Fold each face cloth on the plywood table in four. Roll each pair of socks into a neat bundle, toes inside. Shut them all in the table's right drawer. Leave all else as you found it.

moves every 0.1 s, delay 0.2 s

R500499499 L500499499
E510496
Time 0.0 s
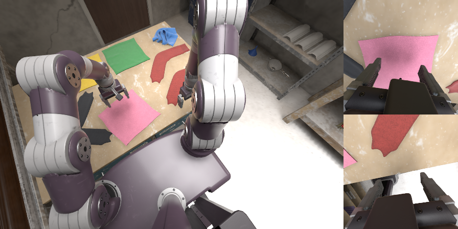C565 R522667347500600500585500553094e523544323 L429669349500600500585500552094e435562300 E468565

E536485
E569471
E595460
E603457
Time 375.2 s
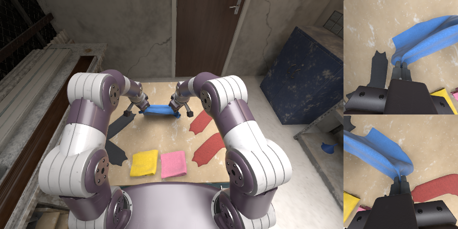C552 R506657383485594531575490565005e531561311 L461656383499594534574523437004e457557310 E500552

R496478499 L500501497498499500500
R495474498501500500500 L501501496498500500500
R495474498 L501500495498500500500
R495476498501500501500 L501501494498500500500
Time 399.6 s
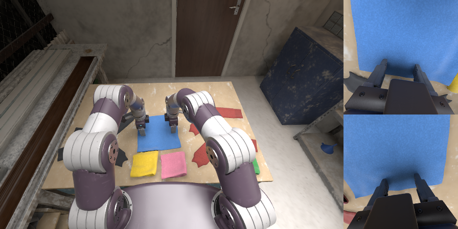C552 R502690374500600500490500600066e521586325 L457690369499600499511499401066e456579325 E500552

R501504496 L500504495
R501507499 L500507499
R500507499 L501507499
R500504499
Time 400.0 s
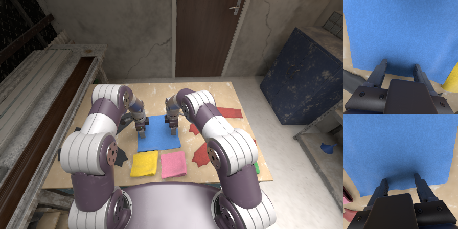C552 R502690372500600500489500599066e521585324 L457690366499600499512499401066e456577325 E500552

hold
L500503499
hold
R501502499499500500490 L500503499500500500490
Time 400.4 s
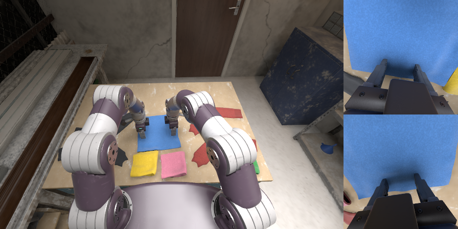C552 R502692372500600500489500599066e521586325 L457691367499600499512500401066e456578325 E500552

R501502499499500500490 L500503499500500500490
R500502499500500500492 L500503499500500500490
L501503498499500500493
hold
L500503498500500500497
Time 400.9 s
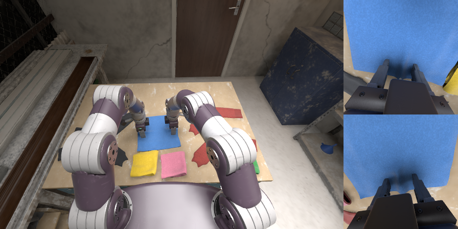C552 R502692372500600500489500599055e521586325 L457691367499600500512500401057e456578325 E500552

hold
hold
hold
hold
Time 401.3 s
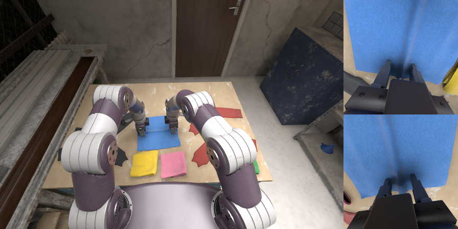C552 R502692372500600500489500599049e520586325 L457691367499600500512500401047e456578325 E500552

R501502498500500500490 L500503498499500500490
R501502498500500500490 L500503498499500500490
R501502499499500500490 L500503498500500500495
R501502499499500500493
L500503498499500500497
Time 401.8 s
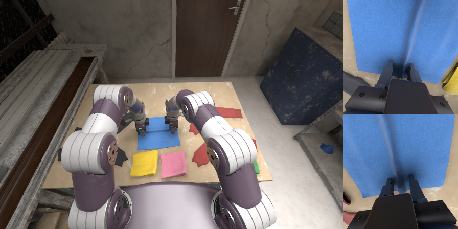C552 R502692372500600500489500599039e521586325 L457691367499600499512500401038e456578325 E500552

hold
hold
hold
R500502499500500500490 L500503498500500500490
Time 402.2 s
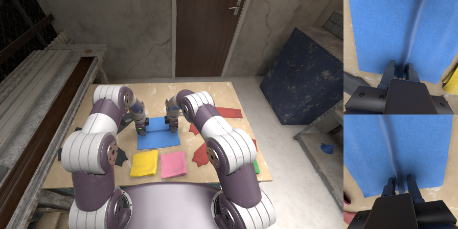C552 R502692372500600500489500599032e521586325 L457691367499600499512499401031e456578325 E500552

R500502499500500500490 L500503498500500500490
R501502498500500500494 L500503498500500500495
hold
hold
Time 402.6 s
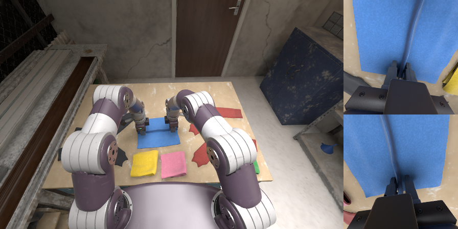C552 R502692372500600500489500599022e521586325 L457691367499600500512500401021e456578325 E500552

R500502499 L501503498499500500500
hold
hold
R500502499500500500492 L500503498500500500492
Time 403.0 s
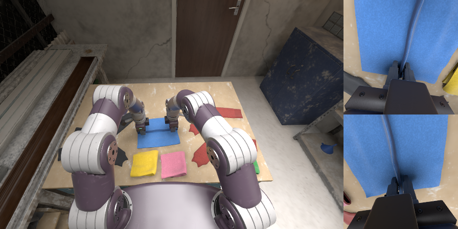C552 R502692372500600500489500599017e521586325 L457691367499600500513500401017e456578325 E500552

R500502499500500500492 L500503498500500500492
R501502499500500500495 L500502499500500500495
R501502499499500500495 L500503499499500500495
hold
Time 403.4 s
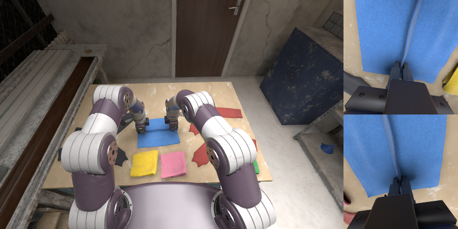C552 R502692372500600500489500599010e520586325 L457691367499600500513500401010e456578325 E500552

R500502499500500500500
hold
hold
R501497499 L500498499
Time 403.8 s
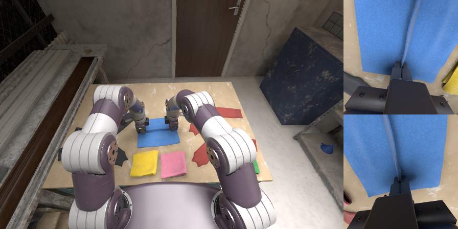C552 R502692372500600500489500599006e521586325 L457691367499600499513499401006e456579325 E500552

R501491499 L500492499
R500484499 L501484499
R500478498 L501477499
R500475498 L501476499
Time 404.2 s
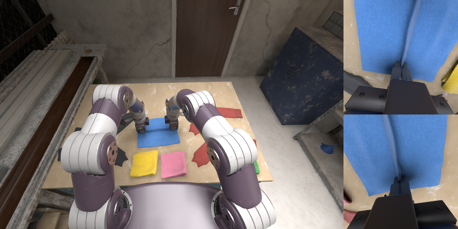C552 R502690372500600500489500599005e521585324 L457690366499600499513499401006e456577324 E500552

R501476499 L501477499500501500500
R501478501501502500500 L500478502501502500500
R500478503501503500500 L500478506502503500500
R499478505502503500500 L500478510502503500500
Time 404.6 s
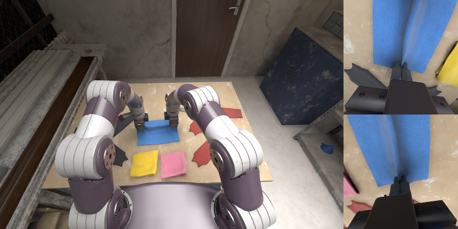C552 R502681372500600500489500599005e522578322 L458680366499600499512500401006e456570321 E500552

R500479507502503500500 L499479512502503500500
R500481508502504500500 L499481514502503500500
R500483509502504500500 L499482516502504500500
R501486511503503500500 L499486518503504500500
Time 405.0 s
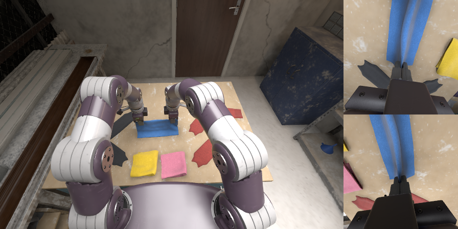C552 R502671374500600503494497600005e523572320 L457671370499600502508502400006e455566318 E500552

R501489513504503500500 L500489519504503500500
R501492512504503500500 L500492516504502501500
R501494509503502500500 L500494512504502501500
R501497505502501500500 L500497506
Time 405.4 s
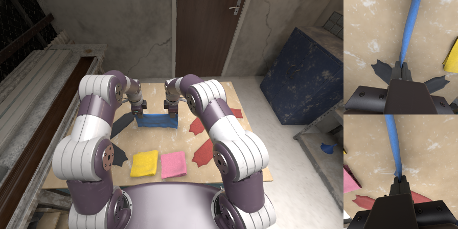C552 R502665379500600507499493600005e523571319 L457665378499600506503506400005e455565319 E500552

hold
hold
hold
hold
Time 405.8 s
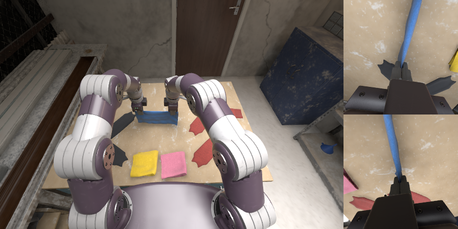C552 R502664382500600510501490600005e523571320 L457664382499600510501510400005e455565320 E500552

R500499499
hold
hold
hold
